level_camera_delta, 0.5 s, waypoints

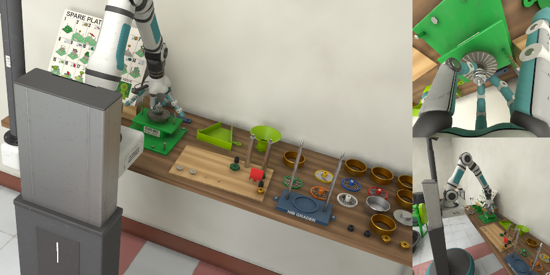R -59 998 1772, 10 98 18, 23 -20 95, 37, tips 0 -26 146, 110 -36 131, 15 21 147, -16 22 147, -112 -36 130. Base. Camera 1119, 7 53 84, 99 -13 0

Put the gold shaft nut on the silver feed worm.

R510474492500500500501t500500500i502499498m500500500r500500500l499499499
